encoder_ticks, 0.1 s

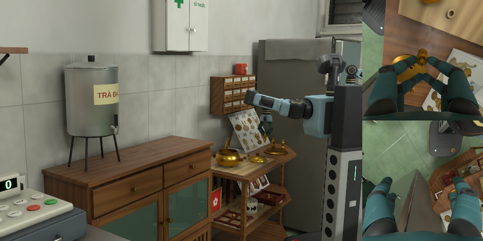R joints 46 103 6 137 139 -115 -36, 218 -300 371, 0 0 -100, 0 100 0, 112, tips 19 -66 131, 19 66 131, -19 66 131, -19 -66 131. L joints 103 36 -108 95 -80 80 106, 493 143 154, -1 1 -100, 64 77 0, 19, tips 19 16 131, 19 -18 131, -19 -6 127, -19 6 127. Torso joints 610. Base. Camera -1698 1624 676, 92 -36 -17, -37 -93 0
2571,3218,2121,3606,3629,736,1635,112,19,-66,131,19,66,131,-19,66,131,-19,-66,131,3225,2458,823,3129,1140,2962,3258,19,19,16,131,19,-18,131,-19,-6,127,-19,6,127,610,0,0,2048

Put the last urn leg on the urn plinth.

2574,3216,2119,3606,3629,735,1636,112,19,-66,131,19,66,131,-19,66,131,-19,-66,131,3182,2306,834,2979,1147,2944,3359,4,19,2,125,19,4,122,-19,2,123,-19,-1,124,610,0,0,2048
